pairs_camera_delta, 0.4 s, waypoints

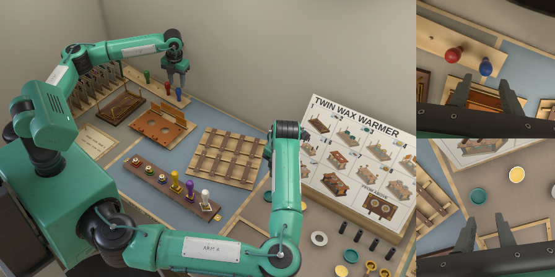R 228 125 1277, 1 68 73, 71 51 -49, 32. L -133 -238 1662, 2 69 73, 89 32 -32, 44. Base. Camera 1166, -1 -68 -73

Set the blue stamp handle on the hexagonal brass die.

R: position x=+0 y=+0 z=+0 | L: position x=+3 y=+32 z=+41 rotation rx=+0.2 ry=-0.4 rz=-1.0 | base forward=+0 left=+0 turn_left=+0.0
